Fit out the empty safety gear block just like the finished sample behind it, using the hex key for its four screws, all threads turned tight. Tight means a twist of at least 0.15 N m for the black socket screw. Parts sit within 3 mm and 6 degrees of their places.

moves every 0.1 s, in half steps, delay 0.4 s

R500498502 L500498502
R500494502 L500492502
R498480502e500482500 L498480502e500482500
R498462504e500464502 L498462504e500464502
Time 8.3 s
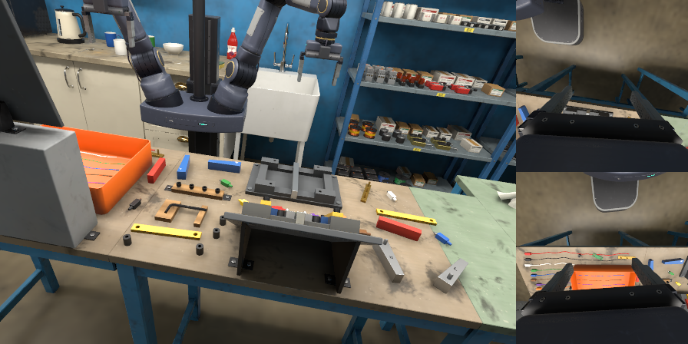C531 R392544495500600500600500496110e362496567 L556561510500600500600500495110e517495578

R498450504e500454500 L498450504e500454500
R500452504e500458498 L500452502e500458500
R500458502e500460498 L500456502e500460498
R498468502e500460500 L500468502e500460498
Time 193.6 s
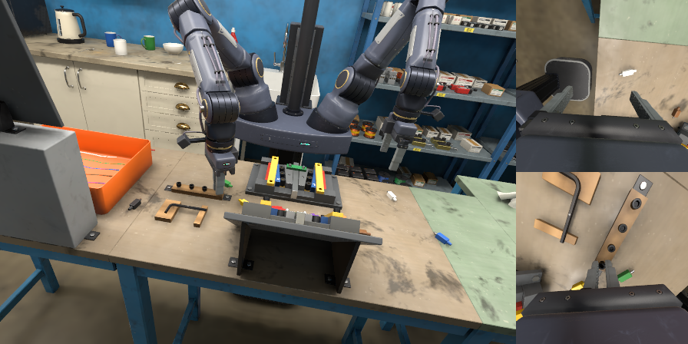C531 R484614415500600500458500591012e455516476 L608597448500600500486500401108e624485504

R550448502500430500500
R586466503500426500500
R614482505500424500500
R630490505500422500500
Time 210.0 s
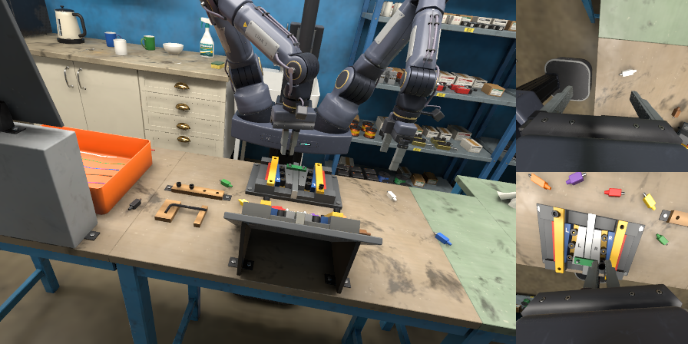C531 R532593439500600500403500478012e474501480 L608597448500600500486500401108e624485504

R520522512500480500500
R504518506
R500512502
R498506502500500498500
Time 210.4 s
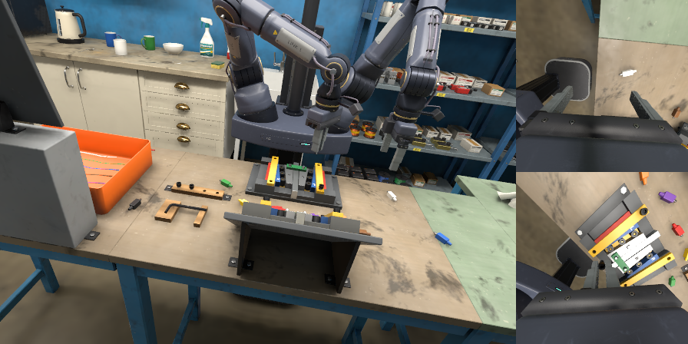C531 R554594448500600500436500423012e486506473 L608597448500600500486500401108e624485504

hold
R498498502
hold
hold
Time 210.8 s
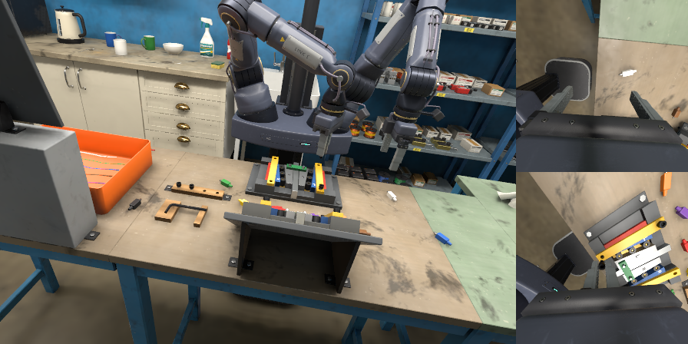C531 R557598449500600500443500418012e488508470 L608597448500600500486500401108e624485504

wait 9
R496500502
R496502502
R496504500
R498506502
R498508502
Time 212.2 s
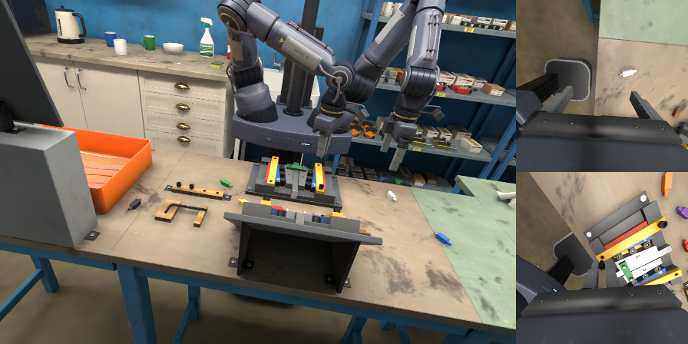C531 R557598449500600500443501418012e488509470 L608597448500600500486500401108e624485504

R498510502
R498508502
R498508502498500500500
R500508502
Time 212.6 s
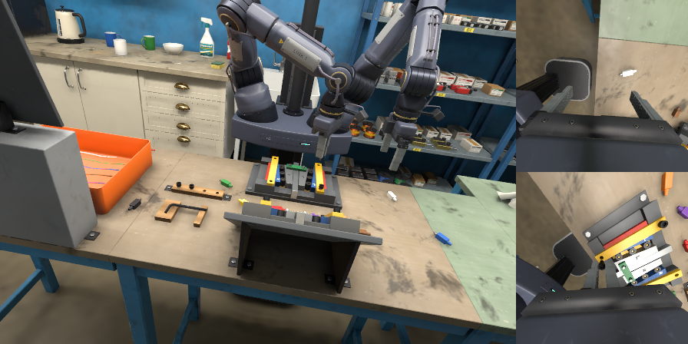C531 R557599449500600500443501418012e488509470 L608597448500600500486500401108e624485504

R500508502
R498508502
R498508502
R498510502
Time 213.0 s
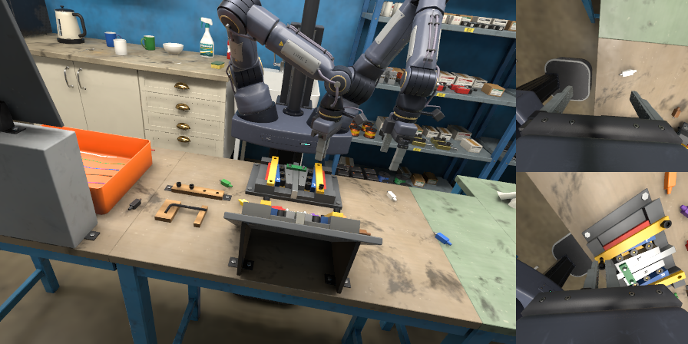C531 R557602449500600500443500418012e488510469 L608597448500600500486500401108e624485504

R498510502
R500508502
R500508504
R498506502
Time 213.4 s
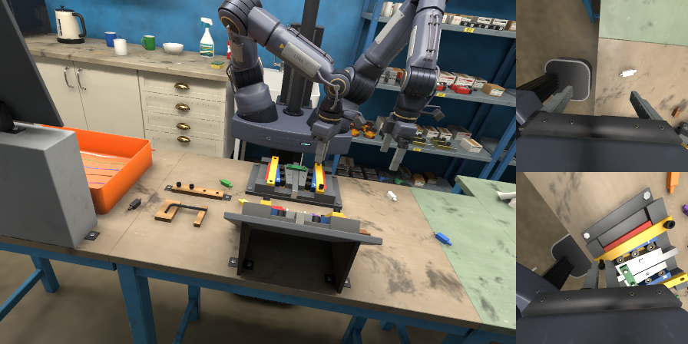C531 R557604449500600500443500418012e489511469 L608597448500600500486500401108e624485504

hold
hold
hold
hold
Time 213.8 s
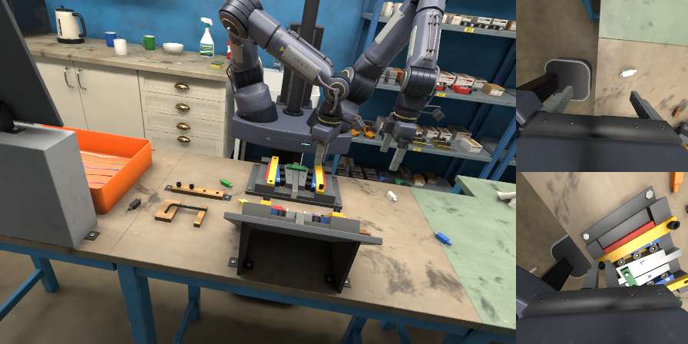C531 R557606449500600500443500418012e489511468 L608597448500600500486500401108e624485504

R498502502
hold
R498498502
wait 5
R496498502500548500500
R496498502500596500500
R496500502500616500500
R496500502500616502500
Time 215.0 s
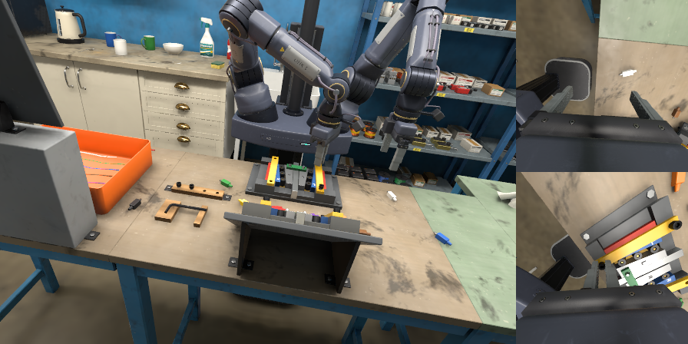C531 R557606449500600500443500418012e489512468 L608597448500600500486500401108e624485504

R496500502500618502500
R496500502500618500500
R496500502500618500500
R496500502500616502500
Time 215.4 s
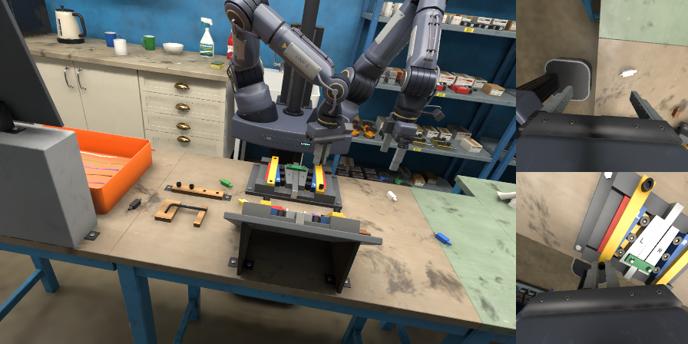C531 R557606449501600500405500470012e492508471 L608597448500600500486500401108e624485504

R496500502500614502500
R496500502500616500500
R496500502500616500500
R496500502502616502500
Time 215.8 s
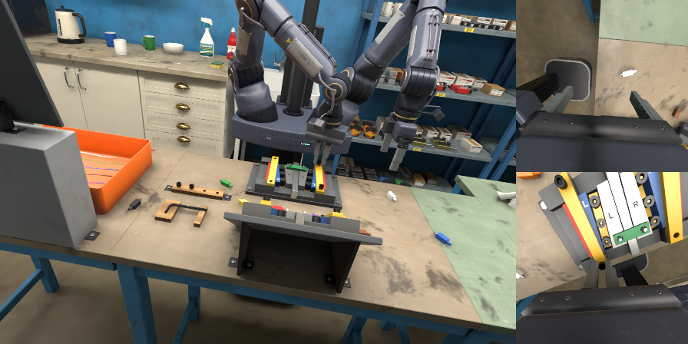C531 R557606449500600500421500562012e500501477 L608597448500600500486500401108e624485504

R496500502502616502500
R496500504500616500500
R496500504500618500500
R496500504500614502500
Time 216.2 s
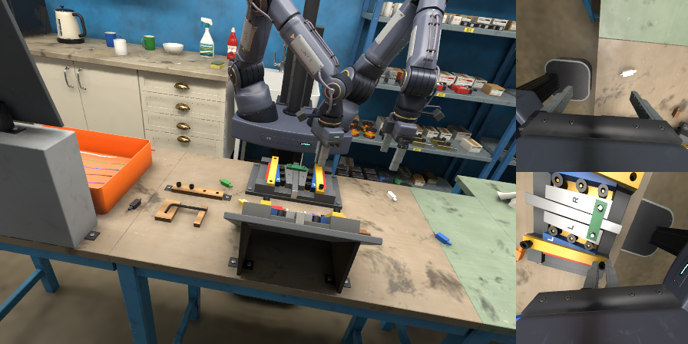C531 R557606449500600500496500600012e506498482 L608597448500600500486500401108e624485504

R496500504502614502500
R496500504502618500500
R496500504500620500500
R496500504500614500500
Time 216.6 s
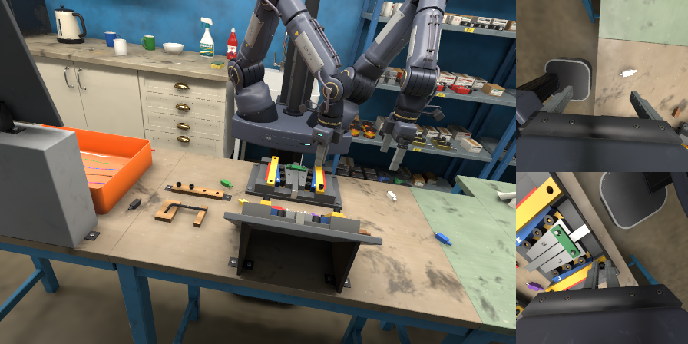C531 R557606449501600500565500576012e511495487 L608597448500600500486500401108e624485504

R496500504500618500500
R496500504500616500500
R496500504500618500500
R498500502500616500500
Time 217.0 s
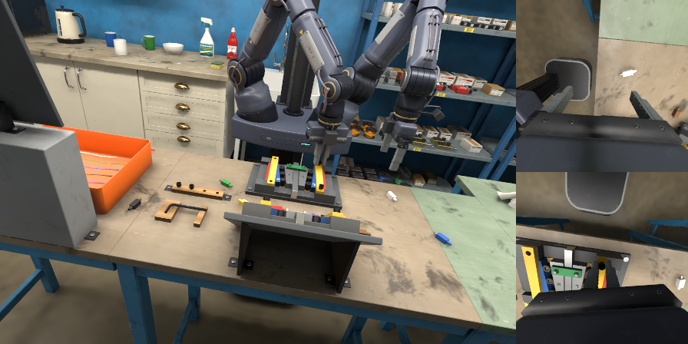C531 R557606449500600500600500499012e519494492 L608597448500600500486500401108e624485504

R498500502500614500500
R498500502500614500500
R498500502500616500500
R498500502500616500500e550520532
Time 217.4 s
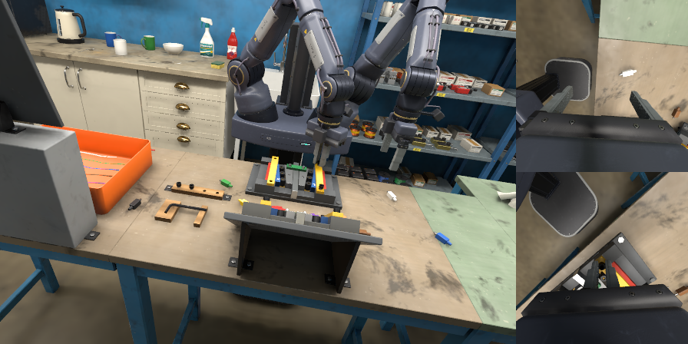C531 R557606449501600500564499423012e527494499 L608597448500600500486500401108e624485504

R496500502500614502500
R496500502500612502500
R496500502500614500500
R496500502500606500500e548530528
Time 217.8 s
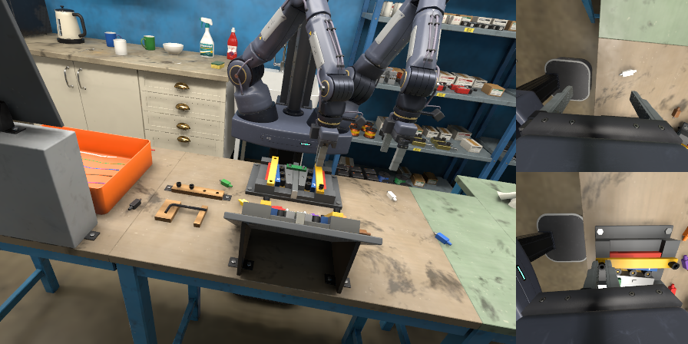C531 R557606449501600500473500404012e539497507 L608597448500600500486500401108e624485504

R496500500500568500500
hold
hold
hold
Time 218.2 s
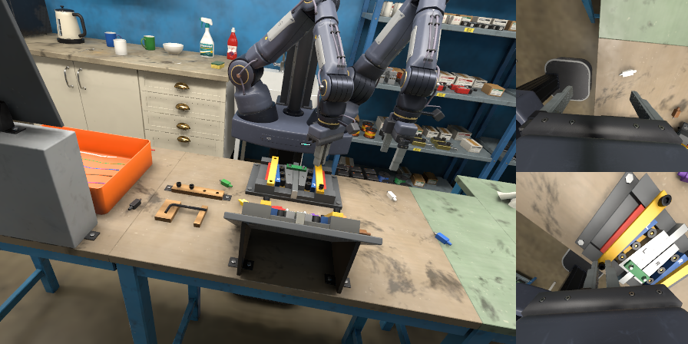C531 R557606449501600500415501447012e546500511 L608597448500600500486500401108e624485504

R498498502500500500500
hold
hold
hold
R498498502500500500500
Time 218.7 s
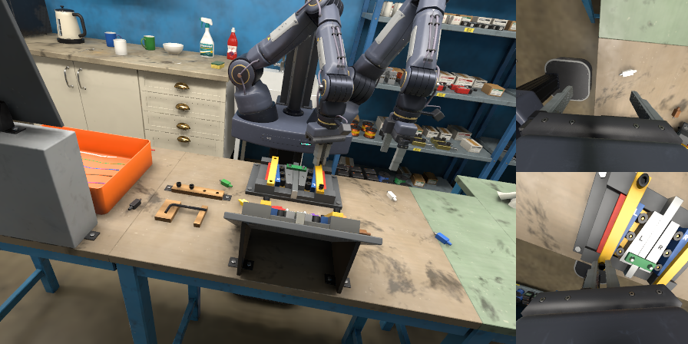C531 R557606449501600500406501466012e550503514 L608597448500600500486500401108e624485504

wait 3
R498498502500500500510
R498498502500500500507
hold
hold
R498496502500496500500
R498488502498482502500
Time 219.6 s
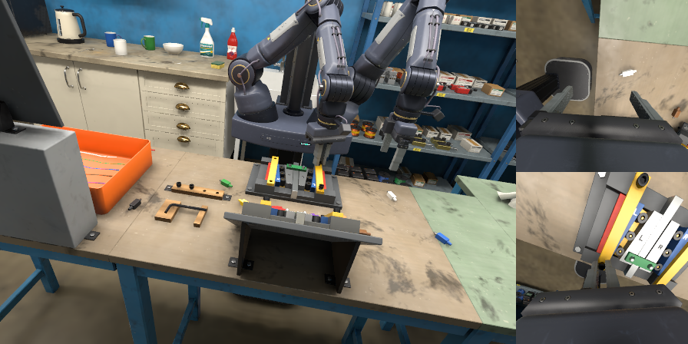C531 R557606449501600501406501466012e550503514 L608597448500600500486500401108e624485504

R492478500498464502506
R476470494500438500500
R454468486500416500500
R428478476500400500500
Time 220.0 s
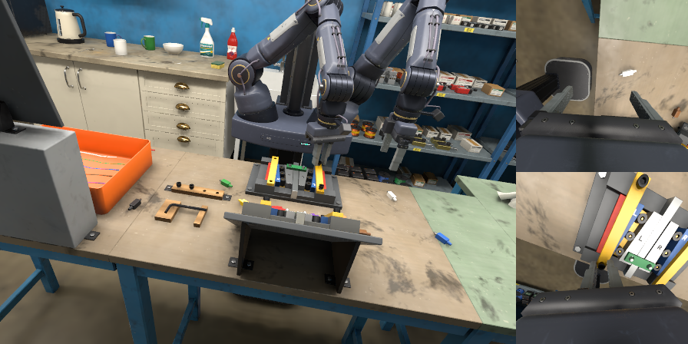C531 R557606449500600501407501464019e550503513 L608597448500600500486500401108e624485504

R408488471500392500500
R396496467500390500500
R394498467500392500500
R392498465500390500500
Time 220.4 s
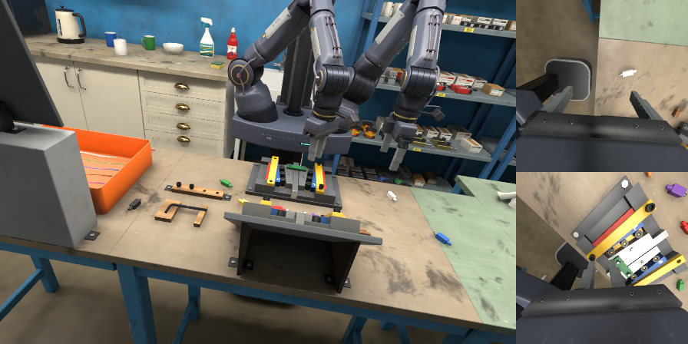C531 R548600446500600500445500417025e538495509 L608597448500600500486500401108e624485504

R392498465500388500500
R392498465500388500500
R394498465500390500500
R392500465500388500500
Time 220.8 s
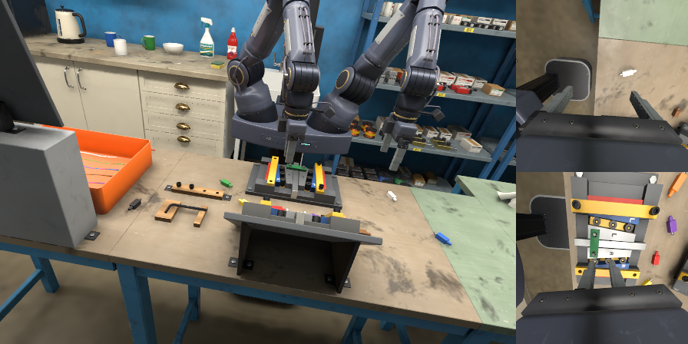C531 R525599438500600500523500403025e517490498 L608597448500600500486500401108e624485504

R392500465500390500500
R392498467500390500500
R394498467498388500500e424522481
R392498465498388500500
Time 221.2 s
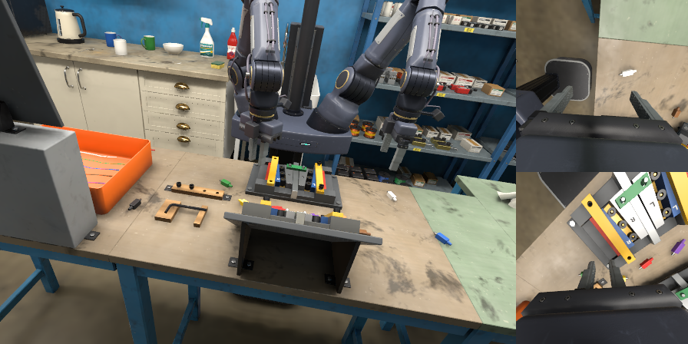C531 R505599431500600500582500442025e501490492 L608597448500600500486500401108e624485504

R400502467500392500500
R414510473500404502500
R436520480498422500500
R466526490498452500500
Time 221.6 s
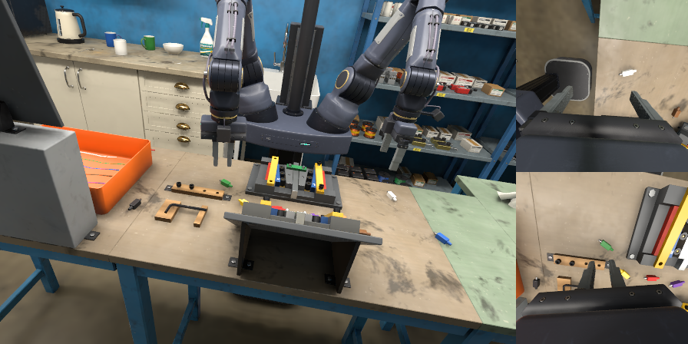C531 R479599422501600500595499530025e479495486 L608597448500600500486500401108e624485504

R486530498500476500500
R498522500
R500512500
R500504502
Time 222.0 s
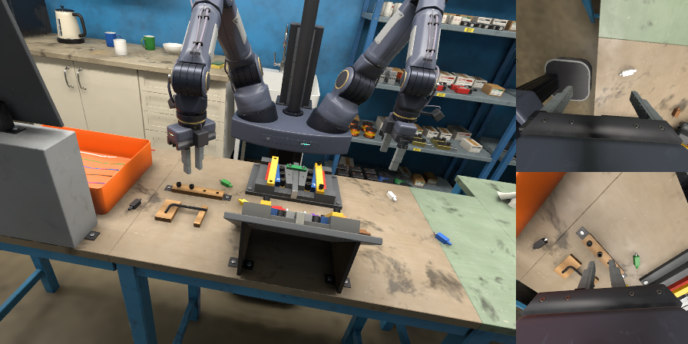C531 R465603417501600500564499577025e468501483 L608596448500600500486500401108e624485504

hold
hold
hold
hold
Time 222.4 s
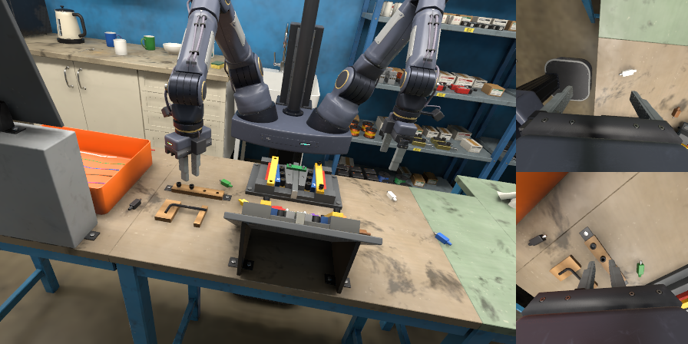C531 R465607417501600500561499579025e467503481 L608596448500600500486500401108e624485504

hold
hold
R502498502
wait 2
R500500502
R502508502
R504520502
R504528502
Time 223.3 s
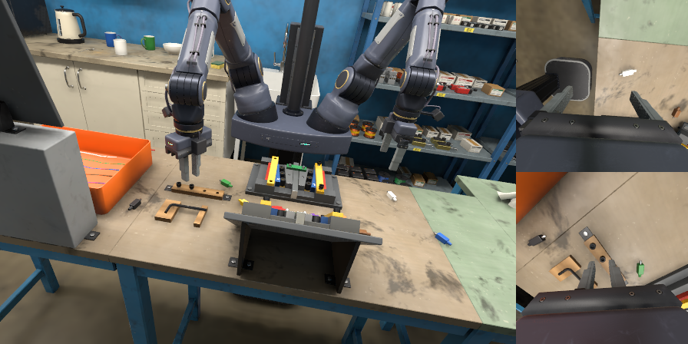C531 R465607417501600500561499579025e468503481 L608596448500600500486500401108e624485504

R502532502
R500528502
R500522504
R500510504498500502500
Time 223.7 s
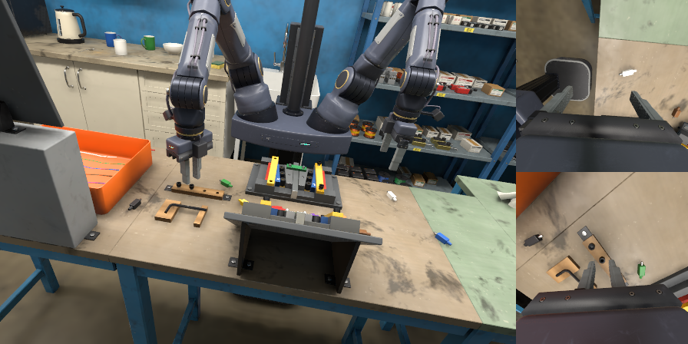C531 R466611417501600500561499579025e468504479 L608596448500600500486500401108e624485504

R500502502
hold
R500498502500500500475
hold
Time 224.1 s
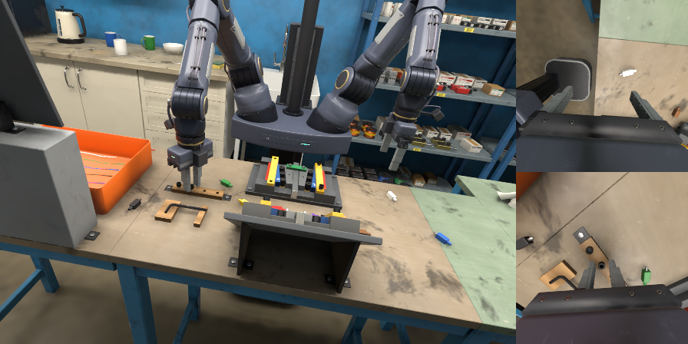C531 R466615417500600500561499579025e468506478 L608596448500600500486500401108e624485504

hold
hold
hold
hold
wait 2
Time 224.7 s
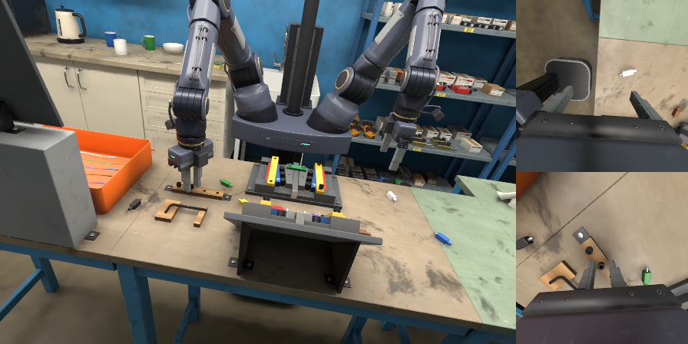C531 R466615417500600500561500579014e468506478 L608596448500600500486500401108e624485504

R500488502500486500500
R500476502500468500500
R500456502500442500500
R500440502500420498500
R504432502500406500500
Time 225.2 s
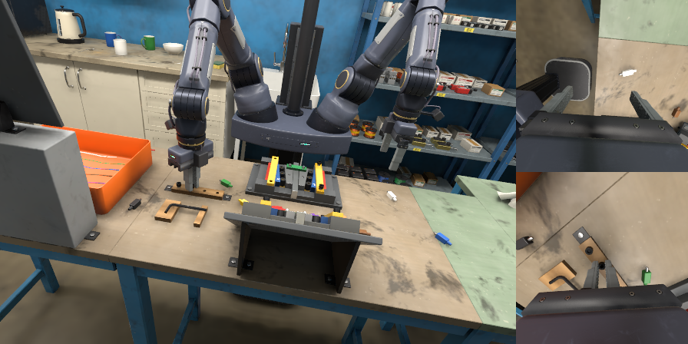C531 R466615417500600500560500580012e468506478 L608596448500600500486500401108e624485504

R512432502500398500500
R536448504500396500500
R562464506500394500500
R588478509500392500500
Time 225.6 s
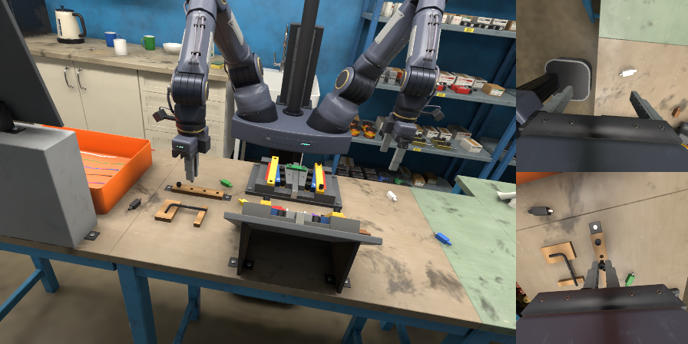C531 R466603417500600500506500600012e463502484 L608596448500600500486500401108e624485504

R602488509500394500500
R606494509500394500500
R606494509500394498500
R606494511500394498500
